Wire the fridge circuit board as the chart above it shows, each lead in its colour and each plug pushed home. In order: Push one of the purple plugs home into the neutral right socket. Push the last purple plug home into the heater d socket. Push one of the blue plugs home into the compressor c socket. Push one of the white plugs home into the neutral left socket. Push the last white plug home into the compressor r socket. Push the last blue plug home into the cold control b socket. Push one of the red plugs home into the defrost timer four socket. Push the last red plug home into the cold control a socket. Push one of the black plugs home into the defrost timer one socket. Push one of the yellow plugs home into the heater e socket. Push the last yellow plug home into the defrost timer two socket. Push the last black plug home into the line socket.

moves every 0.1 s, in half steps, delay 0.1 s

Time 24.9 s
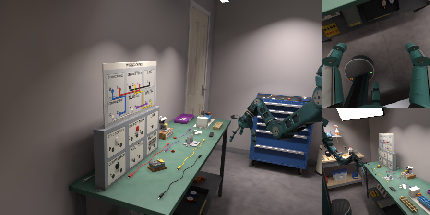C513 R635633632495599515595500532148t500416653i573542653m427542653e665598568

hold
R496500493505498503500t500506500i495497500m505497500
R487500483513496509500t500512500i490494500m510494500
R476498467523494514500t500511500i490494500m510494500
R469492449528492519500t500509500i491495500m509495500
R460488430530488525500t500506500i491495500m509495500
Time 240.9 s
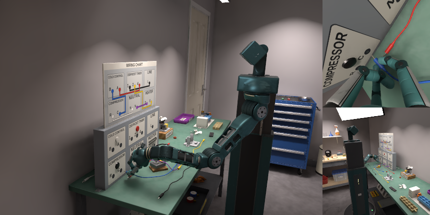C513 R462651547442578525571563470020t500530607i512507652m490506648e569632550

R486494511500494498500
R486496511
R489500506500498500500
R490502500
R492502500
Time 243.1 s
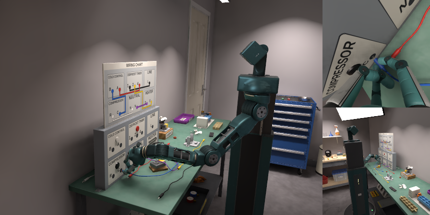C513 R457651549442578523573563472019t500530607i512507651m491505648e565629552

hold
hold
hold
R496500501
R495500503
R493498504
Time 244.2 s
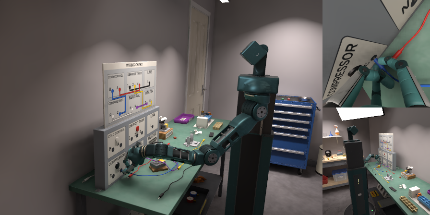C513 R456651550442578523573563472019t500530607i512507651m491505648e565628552

Rt500500499i500500498m503498495
Ri512507499m489506498
Ri511506498
R500500500t500500501i511506498m489506498
Rt500500501i503502501m492505503
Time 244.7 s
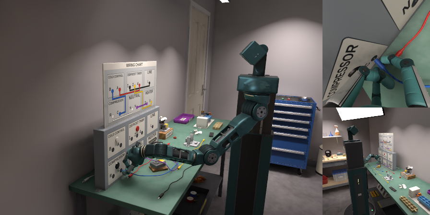C513 R456651550442578523573563472032t500530606i520512649m483510646e564628552

Ri498499503m498501505
Ri496498503m503499504
Ri496498502m503498504
hold
hold
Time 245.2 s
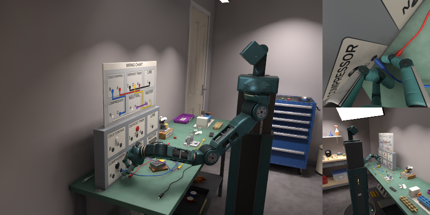C513 R456651550442578523573563472034t500530607i520511652m481511651e564628552

hold
R511500496
R523502491
R524502489
R521502492
R511500496
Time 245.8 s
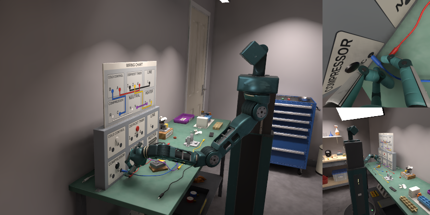C513 R460651548442578523573563472033t500530607i519511652m481511652e568631551

hold
hold
hold
Ri491495500m509495500
Ri478488488m521488489
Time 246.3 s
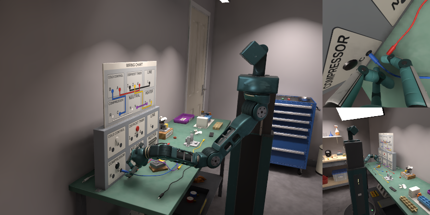C513 R461651548442578523573563472033t500530607i519511652m481511652e568632551

Ri478487487m522487487
Ri479488485m520488486
Ri480488484m520488484
Rm520488484
hold
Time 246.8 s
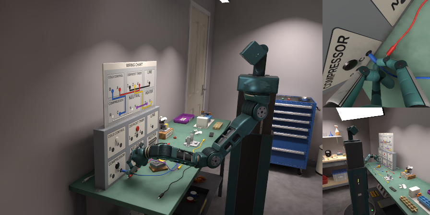C513 R461651548442578523573563472016t500530607i508505649m492504648e568632551

Rt500500499
hold
Ri480488483
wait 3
R498504500
R496506501
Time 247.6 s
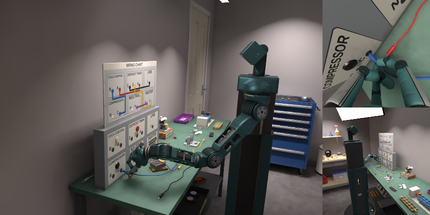C513 R461651548442578523573562472016t500530606i508505648m492504648e568632551

R493504504
R487502507
R484500510
R482500512
R480500512
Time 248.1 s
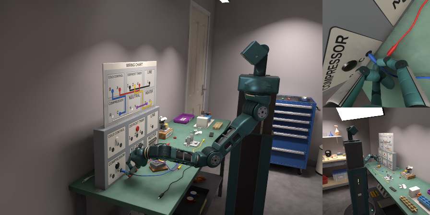C513 R460652548442578522573562472016t500530606i509505648m492504648e567631551

R481500514500502500500
Rt500500501
hold
R484502512
hold
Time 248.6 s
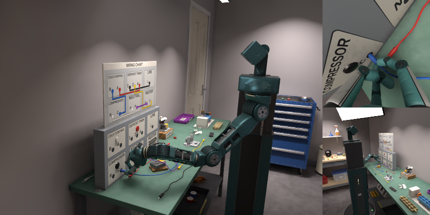C513 R459652549443579523573562471016t500530607i509505648m492504647e566630551

hold
R497502505
R507502496
R509502494
hold
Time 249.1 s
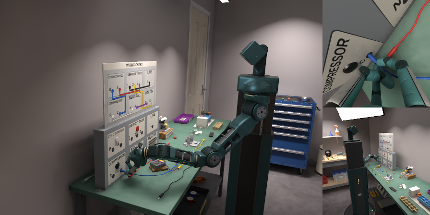C513 R459652549442578523573562471016t500530607i508505648m493504647e567631551

hold
R507500496
hold
Ri497498496m502499497
Ri511506499m489506499
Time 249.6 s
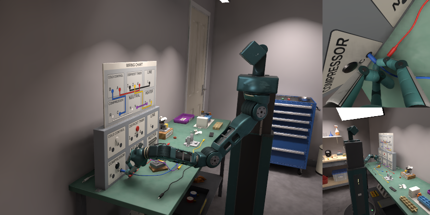C513 R460652549442578523573562471015t500530607i508505648m493504647e567631551

Ri511506498
Ri511506498m489506498
R500500500t500500499i509505503m492505503
R498502502i502501505m498501505
Ri496498504m503499504
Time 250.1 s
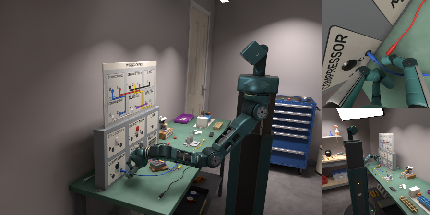C513 R461652548442578523573562471035t500530606i521512648m480512648e568631551

Rt500500501i496497504m503498504
Rt500500501
hold
hold
hold
R513476493
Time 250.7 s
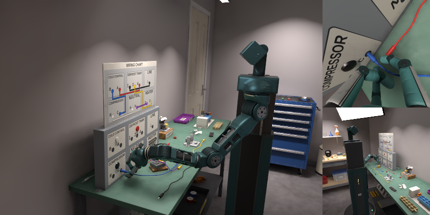C513 R460652548442578523573562471030t500530607i517510652m483510652e568631551

R528452486498500500500
R553446472488498502500
R573454460476494503500
R585474449460488502500
R590492442445482501500
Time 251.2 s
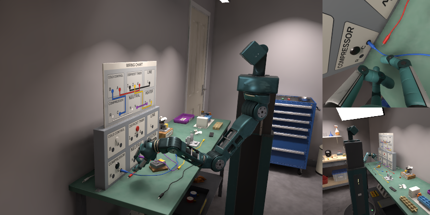C513 R473641541440579511572560466030t500530607i517510652m483510652e573636550

R591502438440478496500
R593502437441476492500
R593502435444474487500
R593502435447472483500
R593502435451472480500
